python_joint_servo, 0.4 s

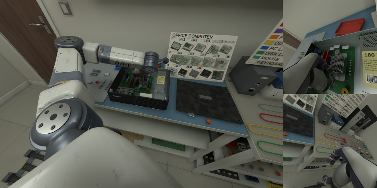R joints 123 78 -105 139 75 -79 63, 421 -270 187, 0 0 -100, 100 0 0, 37, tips 15 20 124, 24 73 125, 6 73 125, -10 40 66, -22 39 60. L joints 98 71 -106 120 57 -100 121, 465 407 65, 0 -2 -100, -30 -95 2, 6, tips 14 -32 124, 16 -61 125, 7 -45 62, -10 -43 56, -22 -41 51. Torso joints 597. Base. Head 45 48. Camera 105 55 507, 47 48 -74, 71 -70 0
right.servo_j([2.140, 1.362, -1.828, 2.430, 1.308, -1.372, 1.096])
right.gripper.move(0.037)
right.move_thumb(0.015, 0.020, 0.124)
right.move_index(0.024, 0.073, 0.125)
right.move_middle(0.006, 0.073, 0.125)
right.move_ring(-0.010, 0.040, 0.066)
right.move_little(-0.022, 0.039, 0.060)
left.servo_j([1.718, 1.245, -1.857, 2.102, 1.000, -1.749, 2.112])
left.gripper.move(0.006)
left.move_thumb(0.014, -0.032, 0.124)
left.move_index(0.016, -0.061, 0.125)
left.move_middle(0.007, -0.045, 0.062)
left.move_ring(-0.010, -0.043, 0.056)
left.move_little(-0.022, -0.041, 0.051)
torso.move(0.597)
base.move(0.000, 0.000, 0.000)
head.move(0.789, 0.837)

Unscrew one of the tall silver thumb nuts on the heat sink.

right.servo_j([2.144, 1.364, -1.810, 2.430, 1.324, -1.383, 1.090])
right.move_ring(-0.010, 0.040, 0.065)
right.move_little(-0.021, 0.039, 0.059)
left.servo_j([1.744, 1.143, -1.843, 1.996, 1.169, -1.921, 2.394])
left.gripper.move(0.009)
left.move_thumb(0.014, -0.029, 0.124)
left.move_index(0.015, -0.063, 0.126)
left.move_ring(-0.010, -0.044, 0.056)
left.move_little(-0.021, -0.041, 0.051)
torso.move(0.592)
head.move(0.787, 0.837)
